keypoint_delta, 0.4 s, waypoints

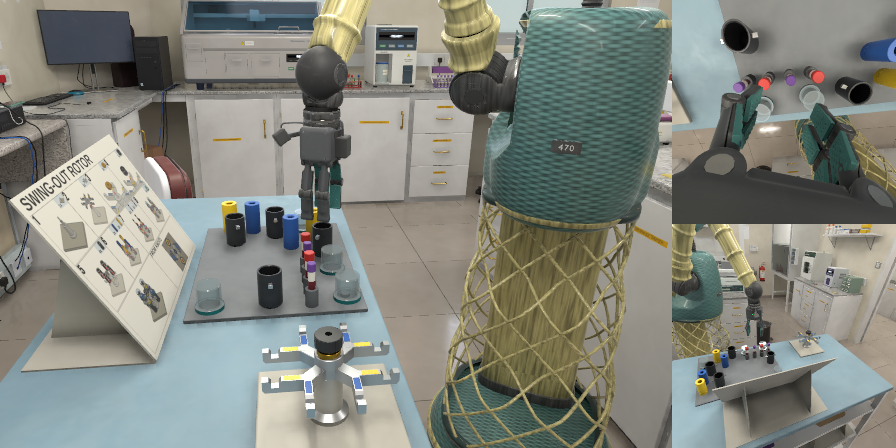R -24 304 860, 0 100 0, 28 1 96, 62. Camera 475, 0 37 93, 100 -1 0

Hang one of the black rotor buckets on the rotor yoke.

R492543628529502499475500505
